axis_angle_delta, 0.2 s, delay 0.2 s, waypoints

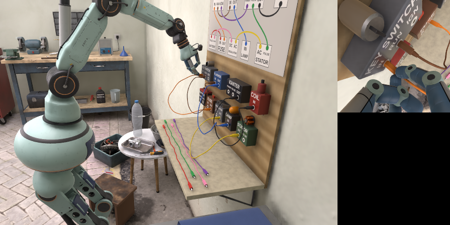R 599 188 279, 49 -8 -87, -87 -18 -47, 16, tips 0 28 102, 9 7 145, -6 7 145. Base. Camera 329 -1035 547, 9 92 -37, 100 -9 1

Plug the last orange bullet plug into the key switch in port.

position: 0.3 0.1 0.1; rotation: 0.10 -0.97 0.21 0.3; gripper: 2.8; thumb: 0.0 0.0 -0.2; index: 0.9 0.5 -0.1; middle: -1.0 0.5 -0.1
base: -0.1 0.0 0.0
